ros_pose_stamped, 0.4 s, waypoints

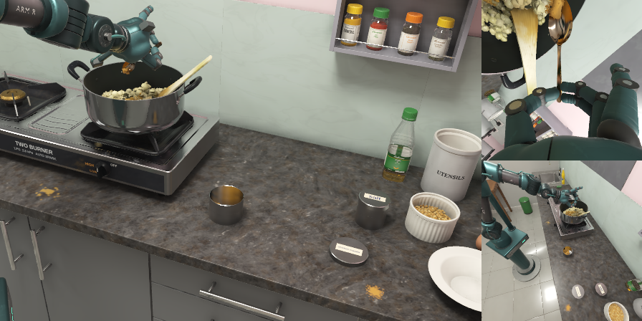R 568 476 342, 70 60 -38, -23 69 68, 1, tips 0 -14 129, 35 82 143, 12 6 131, -12 6 130, -35 85 142. Camera 235 -664 749, 39 75 -53, 90 -43 6
pose: {position: {x: 0.5680, y: 0.4759, z: 0.3417}, orientation: {x: 0.050, y: 0.828, z: 0.389, w: 0.401}}
gripper: {position: 0.0011}
thumb: {thumb_x: 0.0000, thumb_y: -0.0136, thumb_z: 0.1287}
index: {index_x: 0.0345, index_y: 0.0820, index_z: 0.1434}
middle: {middle_x: 0.0115, middle_y: 0.0055, middle_z: 0.1307}
ring: {ring_x: -0.0115, ring_y: 0.0057, ring_z: 0.1303}
little: {little_x: -0.0345, little_y: 0.0847, little_z: 0.1423}

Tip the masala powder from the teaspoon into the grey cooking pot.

pose: {position: {x: 0.5539, y: 0.4682, z: 0.3452}, orientation: {x: 0.026, y: 0.778, z: 0.429, w: 0.459}}
gripper: {position: 0.0000}
thumb: {thumb_x: 0.0000, thumb_y: -0.0088, thumb_z: 0.1249}
index: {index_x: 0.0345, index_y: 0.0825, index_z: 0.1429}
middle: {middle_x: 0.0115, middle_y: 0.0027, middle_z: 0.1295}
ring: {ring_x: -0.0115, ring_y: 0.0041, ring_z: 0.1307}
little: {little_x: -0.0345, little_y: 0.0847, little_z: 0.1424}
